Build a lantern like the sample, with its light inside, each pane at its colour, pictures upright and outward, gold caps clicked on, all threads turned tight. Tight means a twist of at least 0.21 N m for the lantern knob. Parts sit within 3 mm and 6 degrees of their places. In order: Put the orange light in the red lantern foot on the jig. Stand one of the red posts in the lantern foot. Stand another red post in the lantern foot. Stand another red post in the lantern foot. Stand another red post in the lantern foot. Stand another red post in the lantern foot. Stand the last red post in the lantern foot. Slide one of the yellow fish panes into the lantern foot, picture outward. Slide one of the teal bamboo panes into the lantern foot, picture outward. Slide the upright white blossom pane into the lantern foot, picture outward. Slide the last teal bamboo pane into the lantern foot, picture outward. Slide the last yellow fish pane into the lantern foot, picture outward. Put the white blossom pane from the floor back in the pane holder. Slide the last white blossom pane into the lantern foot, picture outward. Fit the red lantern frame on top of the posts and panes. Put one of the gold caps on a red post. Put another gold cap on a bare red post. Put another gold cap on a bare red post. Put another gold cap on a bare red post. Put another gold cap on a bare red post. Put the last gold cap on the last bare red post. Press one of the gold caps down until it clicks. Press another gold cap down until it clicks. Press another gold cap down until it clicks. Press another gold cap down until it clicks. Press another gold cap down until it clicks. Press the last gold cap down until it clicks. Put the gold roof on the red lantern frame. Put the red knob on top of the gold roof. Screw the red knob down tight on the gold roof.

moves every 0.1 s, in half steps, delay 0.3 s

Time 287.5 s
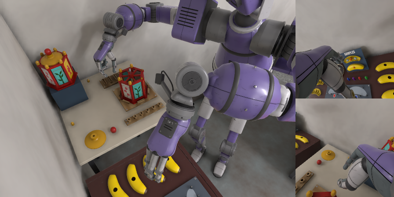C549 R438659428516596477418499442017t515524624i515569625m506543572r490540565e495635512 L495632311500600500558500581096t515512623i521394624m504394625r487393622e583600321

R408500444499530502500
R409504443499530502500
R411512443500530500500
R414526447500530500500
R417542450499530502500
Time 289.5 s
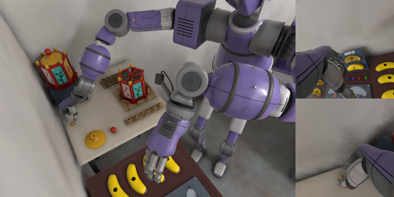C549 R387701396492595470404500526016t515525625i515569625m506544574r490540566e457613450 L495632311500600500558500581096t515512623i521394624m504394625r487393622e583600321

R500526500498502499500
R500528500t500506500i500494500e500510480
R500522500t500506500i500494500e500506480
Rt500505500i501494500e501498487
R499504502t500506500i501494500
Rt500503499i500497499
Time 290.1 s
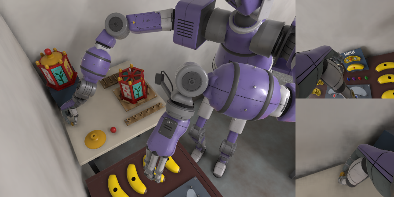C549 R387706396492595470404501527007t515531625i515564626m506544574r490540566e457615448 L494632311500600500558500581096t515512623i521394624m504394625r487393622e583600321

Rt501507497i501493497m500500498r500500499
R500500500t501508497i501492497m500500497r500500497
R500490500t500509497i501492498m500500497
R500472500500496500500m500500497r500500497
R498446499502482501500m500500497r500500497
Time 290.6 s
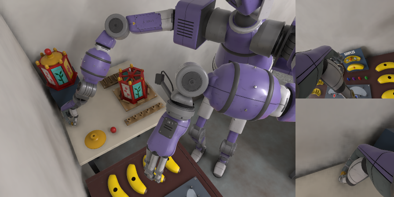C549 R387707396492595470404501527003t515534625i516560625m506544573r490540565e457615446 L495632311500600500558500581096t515512623i521394624m504394625r487393622e583600321

R497420501502466501500t501508498m500500497
R501398503500454500500m500500497r500500497
R507388509500448500500
R518390518500446500500m500500497r500501498
R534400527500446500500
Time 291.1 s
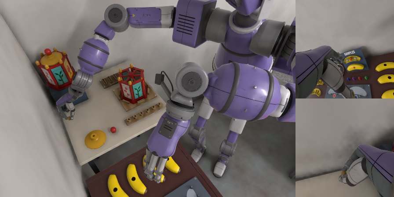C549 R387693397497595470401500510002t515535624i516560626m506544569r490540560e457609453 L494632311500600500558500581096t515512623i521394624m504394625r487393622e583600321

R552418541500446500500
R571436553500444500500m500500498r500501499
R582464563500442500500
R591484568500442500500e553612576
R596496566503444499500
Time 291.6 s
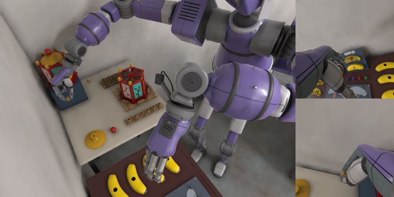C549 R396667404511595471407499463002t515535624i516560626m506544566r490541558e463607478 L495632311500600500558500581096t515512623i521394624m504394625r487393622e583600321

R599500563503444499500
R601502555501446498500
R603504549501446498500
R609502541503444499500
R612502534503444499500
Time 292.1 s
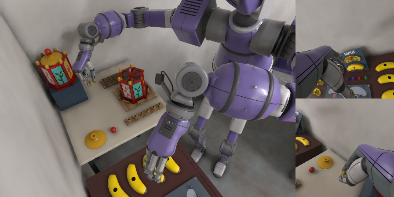C549 R422663420522595479438497421002t515535624i516560626m507545564r490542557e477633497 L495632311500600500558500581096t515512623i521394624m504394625r487393622e583600321

R610502527503446499500e533520520
R614504524501446498500e531514519
R613508519501446498500
R608514517503448499500
R585524514503456497500
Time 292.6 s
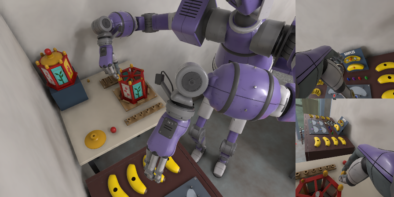C549 R452663429528596492484497401002t515535624i516560626m507545564r490542557e488645503 L495632311500600500558500581096t515512623i521394624m504394625r487393622e583600321

R556530511503468497500
R528524505502482496500
R509510504501494498500
hold
R500500500
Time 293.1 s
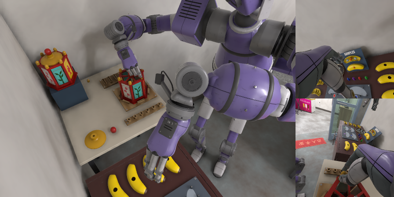C549 R474668432529596504523497403002t515535624i516560626m507545564r490542557e495649506 L495632311500600500558500581096t515512623i521394624m504394625r487393622e583600321

R500502500502500501500
R502508501506500502500
R504514502508500506500
R502518501507500505500
R500518500504500502500
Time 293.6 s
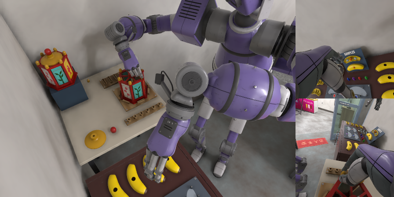C549 R475669433529596505524498403002t515535624i516560626m507545564r490542557e495649506 L495632311500600500558500581096t515512623i521394624m504394625r487393622e583600321

hold
R500504500
hold
hold
R500500500500498500500t501504499i501496499
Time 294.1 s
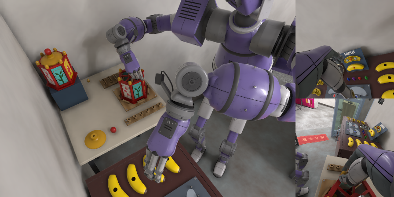C549 R475673433527596509524503403002t515535624i516560626m507545564r490542557e496649506 L495632311500600500558500581096t515512623i521394624m504394625r487393622e583600321

Rt499500500i500500501
Rt500499500i500501500
Rt500498500i500501500
R500498500t500498500i499502499
R500492500500502500500t500497500i499503500
R500484500t500492500i499508500m500500502r500499503
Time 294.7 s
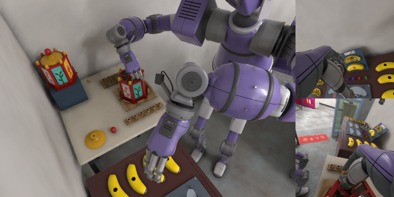C549 R475673433527596509525503403004t515534625i516561627m507544564r490542557e495649506 L495632311500600500558500581096t515512623i521394624m504394625r487393622e583600321

R497476501i500506500m500500504r500499505
R484456508m500499504r500498506
R465438516499502502500m500497505r500499505
R438442528497510512500m500499504r500499504
R414456540495520522500m500499504
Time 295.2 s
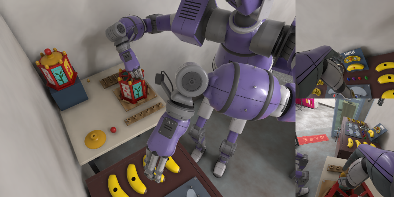C549 R475670433527596509524503403014t515527625i515568626m507544566r490541560e495648506 L495632311500600500558500581096t515512623i521394624m504394625r487393622e583600321

R402474548496526531500
R399486551496532535500m500500502
R401496550498534536500e514506508
R399500549501534539500m500501501e512504507
R400502547505532541500e509504504
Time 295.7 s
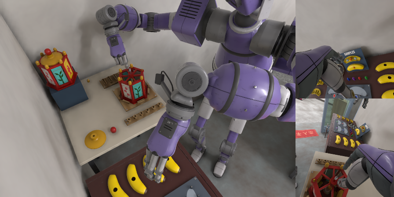C549 R456657441514599503511502401016t515525625i515569626m507542572r490540566e491646505 L495632311500600500558500581096t515512623i521394624m504394625r487393622e583600321

R398502546505534539500m500501501
R398504546508534538500
R398510546510534539500
R400522543512532538500
R405536541515532537500
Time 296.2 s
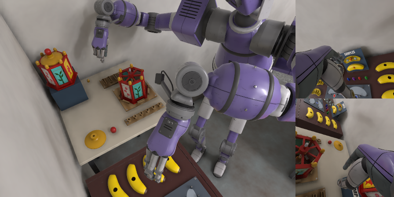C549 R428656455481598505480501402016t515525625i515569626m507543573r490540566e494647506 L495632311500600500558500581096t515512623i521394624m504394625r487393622e583600321

R416560536514526530500
R429580529509516519500
R450598522504508510500
R468610515
R484618506501500503500
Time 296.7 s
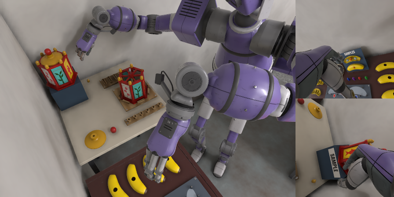C549 R402664467456587524452501412016t515525625i515569626m507543574r490540566e494649505 L495632311500600500558500581096t515512623i521394624m504394625r487393622e583600321

R495614502
R500598500
R501570498
R501540498
hold
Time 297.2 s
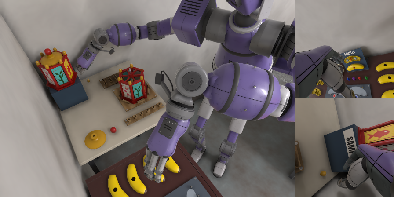C549 R393692471454584528449500414016t515525625i515569626m507543574r490540566e496656501 L495632311500600500558500581096t515512623i521394624m504394625r487393622e583600321

hold
R502500501
hold
hold
R500514500t500506500i500493500
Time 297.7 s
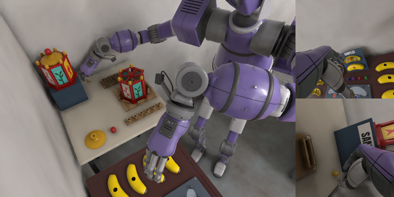C549 R393701471453584528449500414016t515525625i515569626m507543574r490540566e497659500 L495632311500600500558500581096t515512623i521394624m504394625r487393622e583600321

R501526498
R501528498t500506500i500493500
R500522500t500505500i501493500
R500514500t500505500i501493500
Rt500505500i501492500
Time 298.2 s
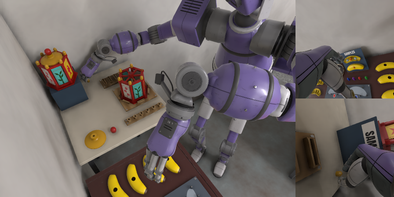C549 R394705470453584528449500414009t515530625i515563626m507543574r490540566e497660499 L495632311500600500558500581096t515512623i521394624m504394625r487393622e583600321

Rt501504498i501495498
R502502501500500500500t501508497i501492496m500500497r500501498
Rr500500497
R500500500t501510498i501490497m500500497
R500490500t501508498i501491498m500500497r500500497
